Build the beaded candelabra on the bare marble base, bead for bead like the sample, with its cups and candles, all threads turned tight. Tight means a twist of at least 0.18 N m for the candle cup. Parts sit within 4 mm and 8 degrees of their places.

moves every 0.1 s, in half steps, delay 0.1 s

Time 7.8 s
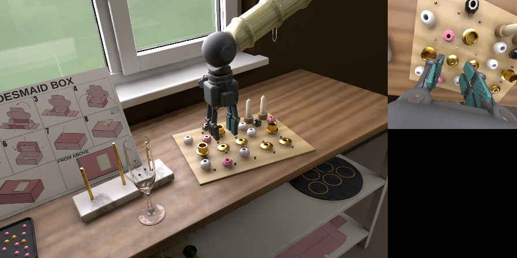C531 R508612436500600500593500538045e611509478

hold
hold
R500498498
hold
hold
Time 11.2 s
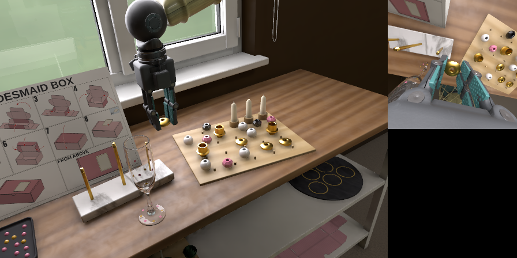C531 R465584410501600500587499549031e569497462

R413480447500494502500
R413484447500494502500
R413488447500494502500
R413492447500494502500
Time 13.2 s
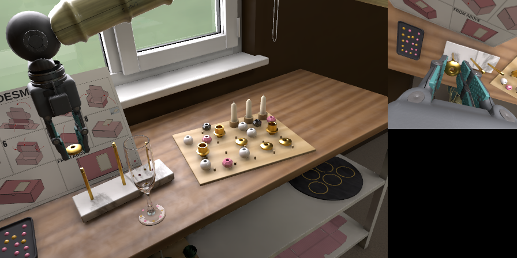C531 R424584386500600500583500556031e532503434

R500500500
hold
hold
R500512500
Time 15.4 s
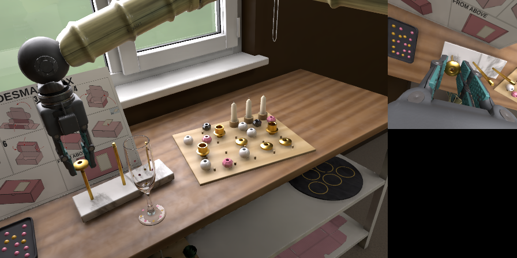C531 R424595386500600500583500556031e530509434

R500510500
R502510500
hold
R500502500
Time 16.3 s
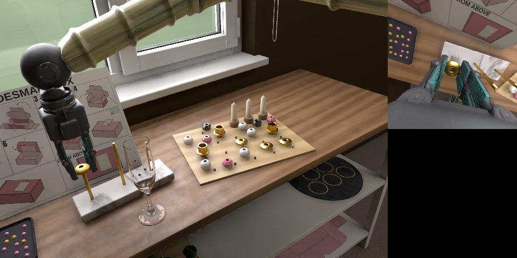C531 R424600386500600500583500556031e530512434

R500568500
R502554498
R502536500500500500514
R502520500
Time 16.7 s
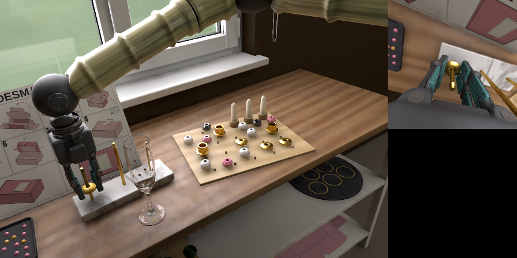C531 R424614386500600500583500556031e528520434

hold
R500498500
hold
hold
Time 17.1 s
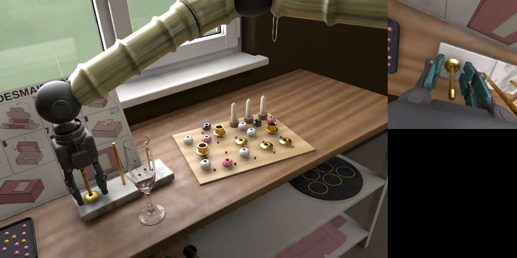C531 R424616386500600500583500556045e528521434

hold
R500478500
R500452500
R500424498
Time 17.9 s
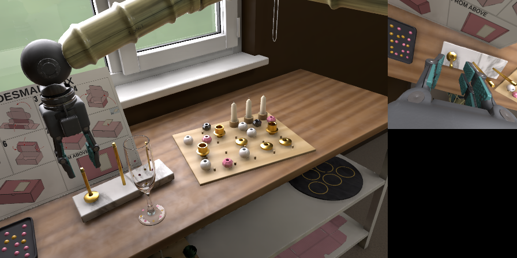C531 R425591388500600500583500555045e532507436

R542448544500502500495
R557468557500504500500
R569482565500504498500
R579494563500504498500
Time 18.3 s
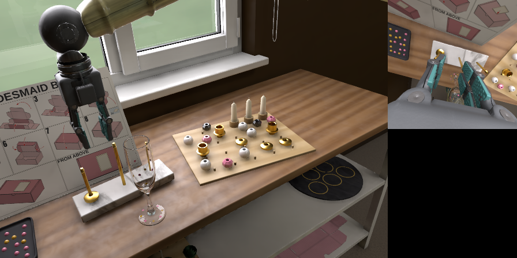C531 R435583397499600500584501553040e541502443

R582502558
R584512549500502498500
R587520541500504498500
R589530532
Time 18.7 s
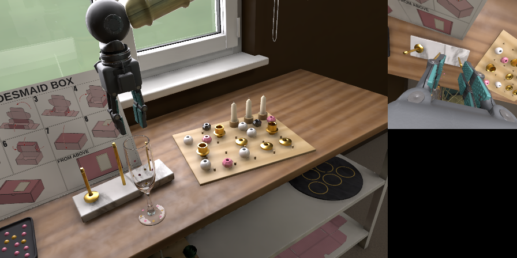C531 R454584409499600500586500552040e558499456

R589538526500504498500
R592544519
R591550513500504498500
R589554505
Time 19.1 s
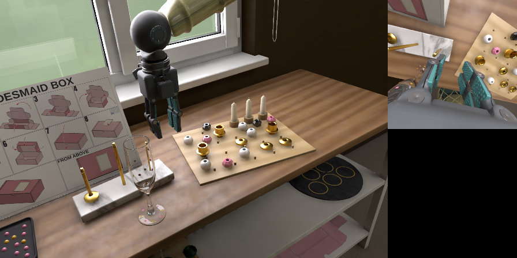C531 R474593414500600500587500549040e574500465

R586560502500502498500
R573562498500502500500
R559564497
R536554496
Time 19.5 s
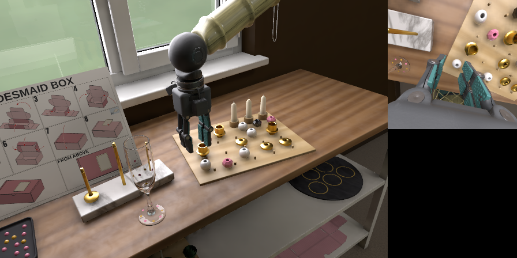C531 R492608415499600500588501548040e588506472

R516540499500500498500
R506522499
hold
hold
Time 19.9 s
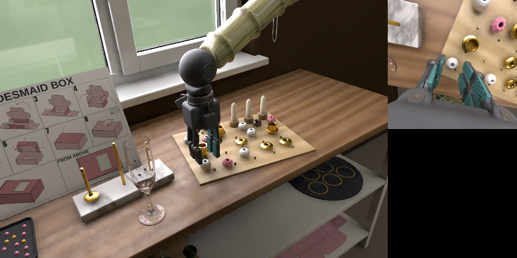C531 R495614414500600500588500548040e588508473

hold
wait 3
R498518500
R498536502
R498540500
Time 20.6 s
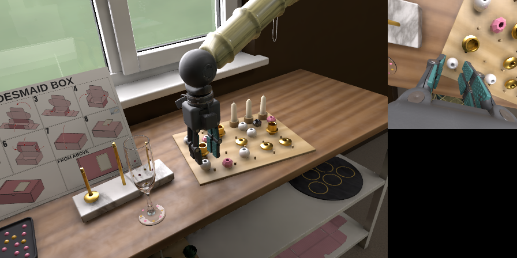C531 R495615414500600500588500548040e587509473

R500528500
R502516500
hold
hold
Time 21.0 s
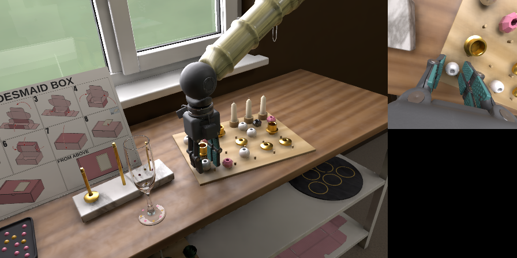C531 R494622415500600500588500548040e585513473

R500498498500500500475
hold
hold
R500500500
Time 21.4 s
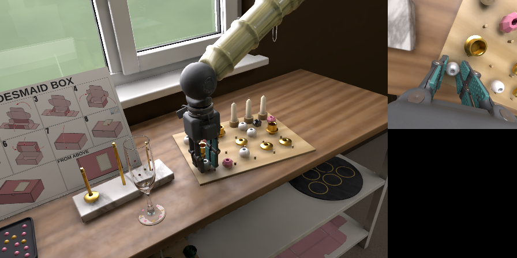C531 R494622415500600500588500548027e585512473

hold
hold
R500478500e509494502
R496454499e513480501
R485430499e505466495
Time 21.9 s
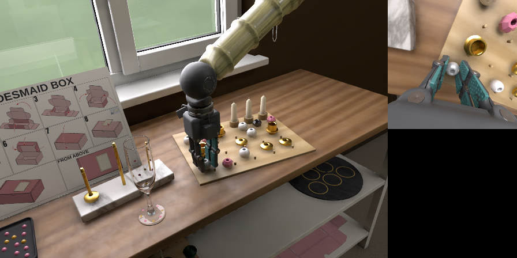C531 R494620415500600500588500548026e586512473

R469420497500498500500e492464490
R444422496
R423434494500496500500
R413442494
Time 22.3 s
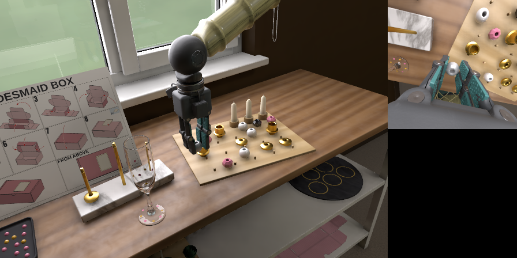C531 R485603414500600500587500549026e581503469

R408446491500496500500
R408450489500496502500
R407452487502496502500
R406456482502496502500
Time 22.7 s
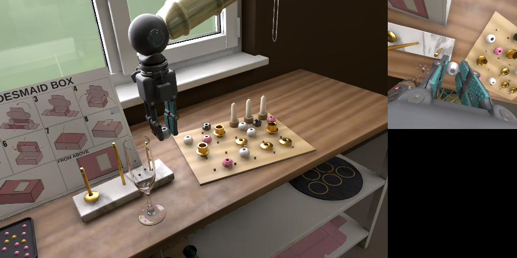C531 R468592413500600500586500551026e571500464

R405460476500496502500
R412472470
R419480466500496502500
R428490460
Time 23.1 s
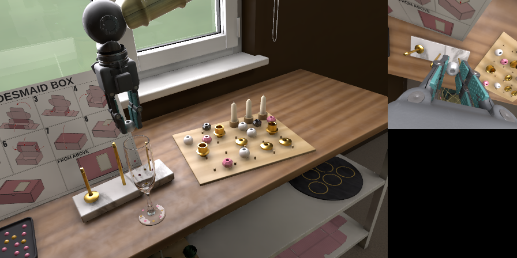C531 R448583408500600500585500553026e555499454

R435500455500498502500
R442508451500498502500
R448516448500496502500
R457528444
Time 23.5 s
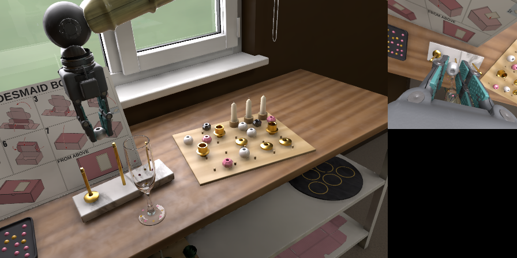C531 R433583398500600500583500555026e541501443

R463538445
R475538458
R487534478
R498520492500500500500
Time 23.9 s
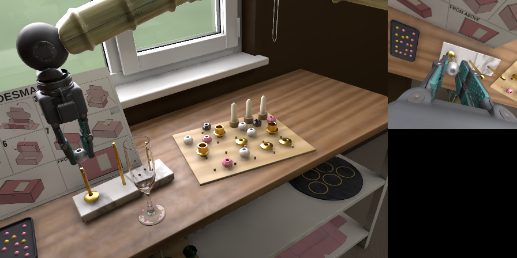C531 R424591387500600500583500556026e531507434

hold
hold
hold
hold
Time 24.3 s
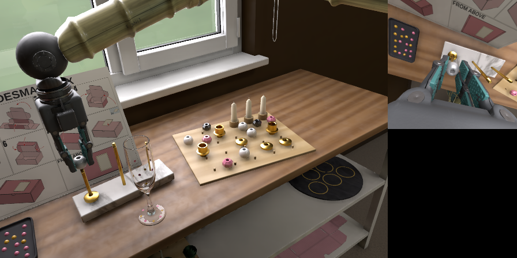C531 R424593386500600500583500556026e531508434

R500500500
R500502500
R500504500
R500508500
R500510500
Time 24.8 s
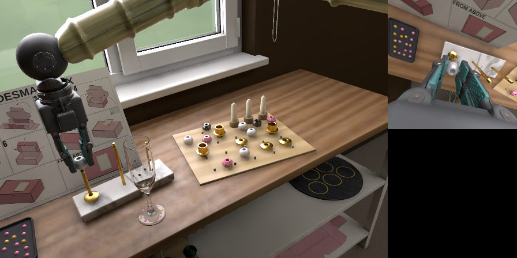C531 R424594387500600500583500556026e531508434

R500510500
R500508500
hold
hold
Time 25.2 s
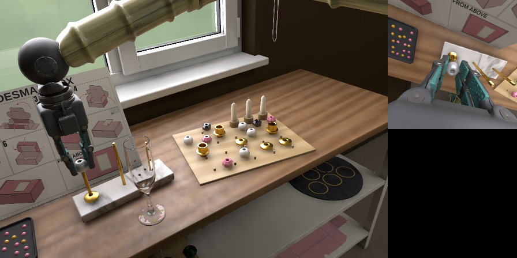C531 R424596387500600500583500556026e530509434

R500504498
R500526498
R500552500
R500568500
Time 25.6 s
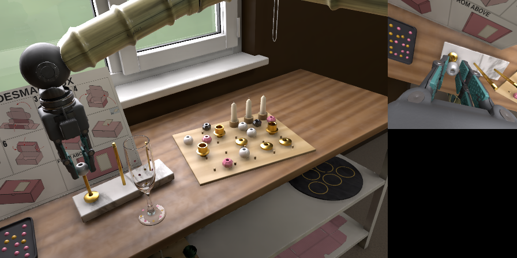C531 R424601386500600500583500556026e529513434

R500568500
R502554500
R502536500500500502513
R502518500
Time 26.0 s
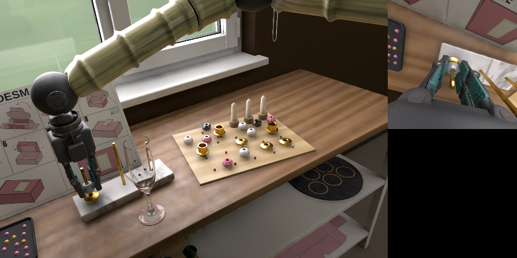C531 R424613387500600500583500556026e528518434

hold
R500498500
hold
hold
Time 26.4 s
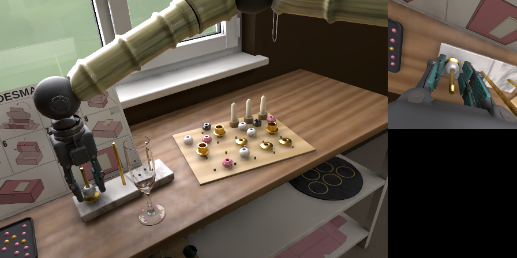C531 R424614387500600500583500556040e528520434

hold
R500476500
R500450500
R500422500
R502408500
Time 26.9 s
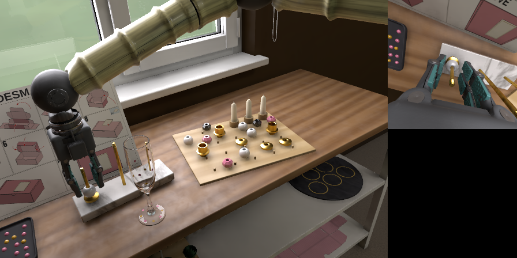C531 R424609387499600500583501556040e529517434

R505404503
R517416511
R536440525500502498500
R556462539
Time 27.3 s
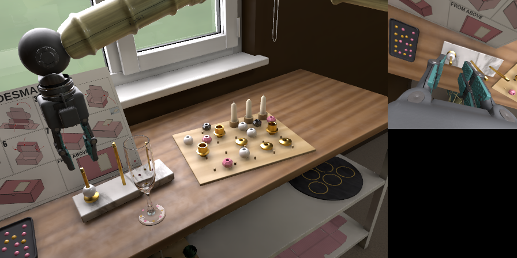C531 R426589388499600500583501556040e533506436

R574484549
R586496557
R591502560500502498500
R591502562
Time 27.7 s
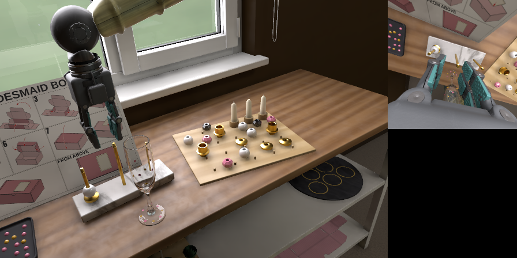C531 R444584399499600500583500556040e552499452

R591502562
R591502562
R591502562500502498500
R589502561
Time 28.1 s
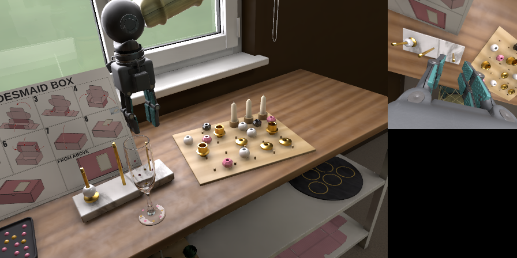C531 R464585413500600500584500555040e572498464

R589502561
R591504560500502500500
R591502562
R591500560500502498500
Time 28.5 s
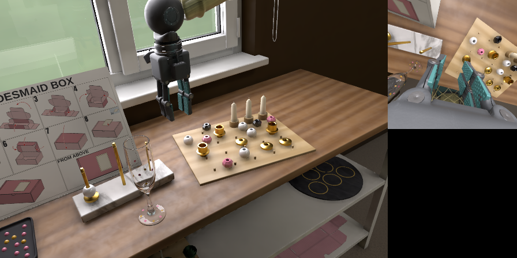C531 R481585424499600500584501554040e588497470

R591502560
R589502561
R589502562e604516518
R589502561500502498500e605520514
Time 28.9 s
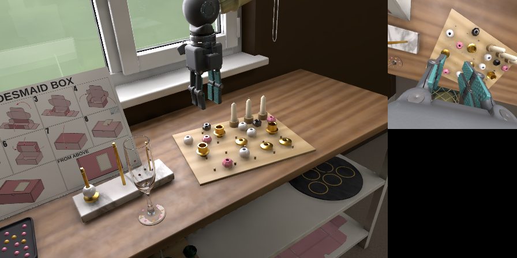C531 R504585440499600500585501553040e617500477

R588502559e604518508
R589500561e605520504
R590500558502502498500
R590502558
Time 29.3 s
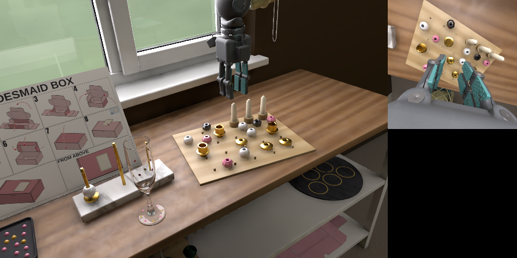C531 R523586453499600500585501552040e641504478

R588502559
R585502559500502500500
R577514553
R564528541
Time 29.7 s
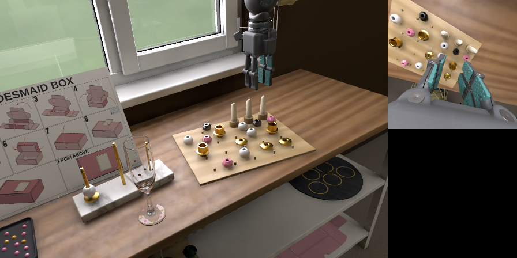C531 R541587464499600500586501551040e659508476

R543554528
R524574515e510532500
R510588506e495530505
R502588502e485524507
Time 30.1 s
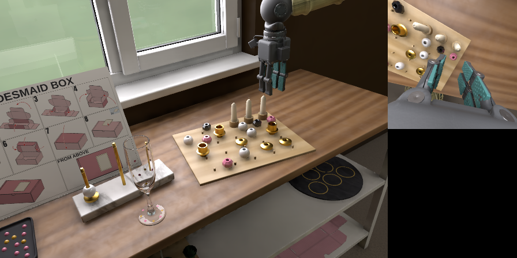C531 R551598471500600500586500551040e668515474

R500570498
R500546498
R500522498
hold
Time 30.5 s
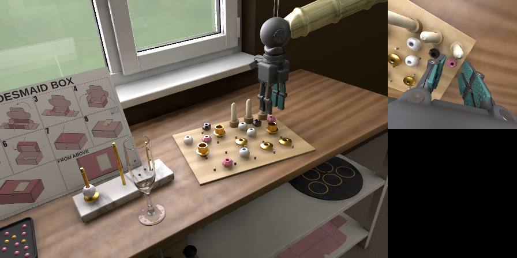C531 R551614471500600500586500551040e665519475

hold
hold
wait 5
R498498498
hold
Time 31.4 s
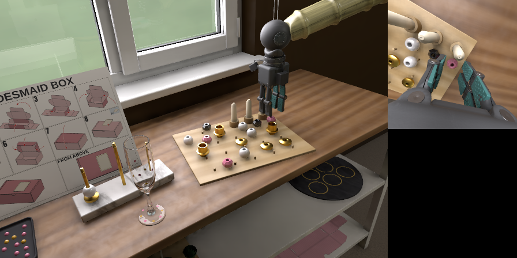C531 R551614471500600500586500551040e665519475

hold
hold
R502520498500504500500
R502540498500508500500
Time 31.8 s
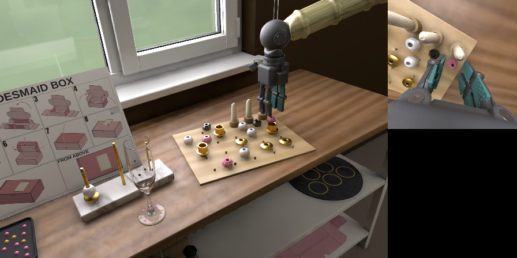C531 R551614471500600500586500550040e665519475

R502542498
R500532498
R500516498
R500504498
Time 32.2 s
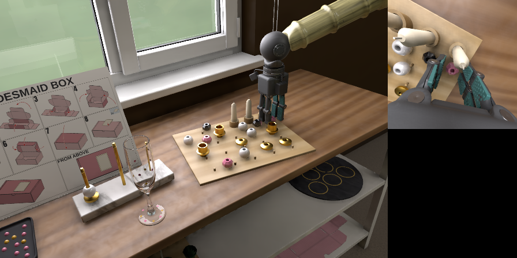C531 R551623471500600500588500548040e663521476

hold
R500498500500500500474
R500498500
hold
R500500498
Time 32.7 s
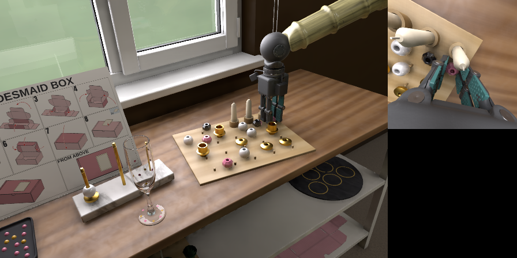C531 R551623471500600500588500548025e663521476

hold
hold
R500476498
R497452497
R489432486
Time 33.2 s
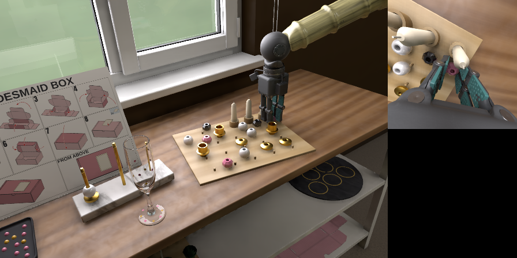C531 R551619471500600500588501548025e664520476

R482424473e496480499
R468426456e476478503
R456436440e459470507
R446442430500498500500e441466509
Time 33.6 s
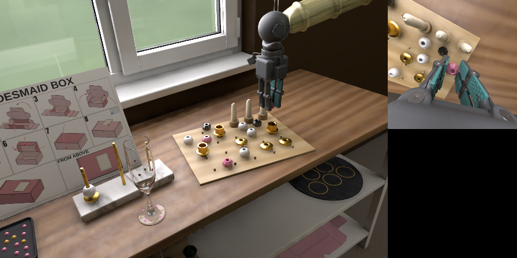C531 R546604464500600500588500548025e660514476

R441448425e430466509
R436454424500498500500e420462507
R433456427e413464505
R429460427498498500500e408466502
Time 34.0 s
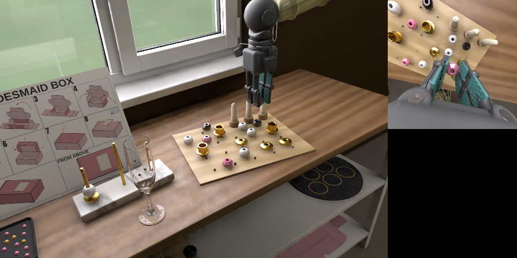C531 R533593448500600501587500549025e643506478

R425464428498496500500e403468498
R422470433e401470495
R419474436500498500500e398472491
R415478439
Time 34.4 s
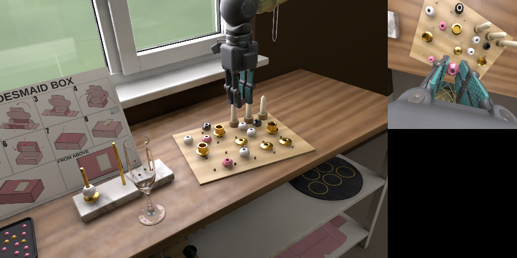C531 R519586434500600500586500551025e627500478

R411482439
R408486444500498502500
R407490447500496502500
R405494451
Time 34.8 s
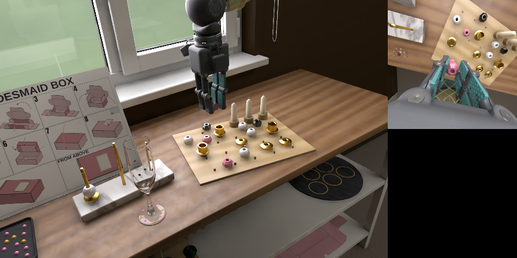C531 R499582421501600501586499552025e603495474

R403498451498498502500
R402500454498498502500e403508466
R402502456500498502500e406512463
R402502456500498502500
